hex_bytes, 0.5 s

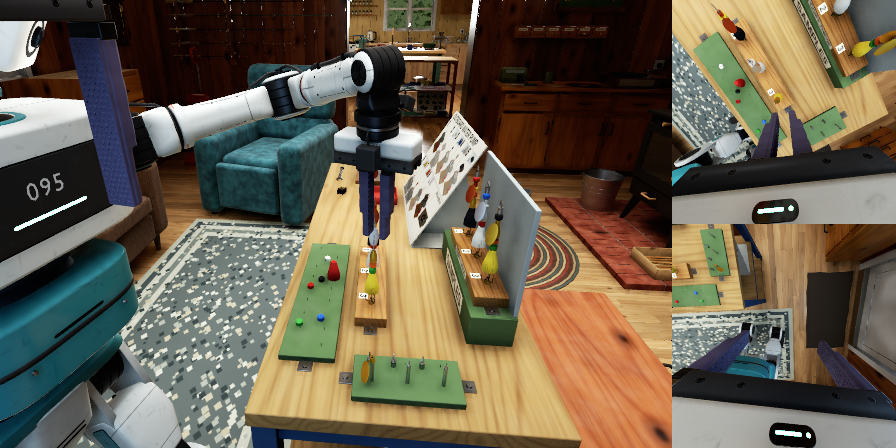R -185 118 243, 0 100 0, -29 0 -96, 128. L 69 320 650, 4 100 7, 88 0 -48, 19. Base. Camera 1318, 0 43 90, 100 0 0

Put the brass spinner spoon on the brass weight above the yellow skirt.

800800800800800800000367A11AE87748E7C86DA8800800800
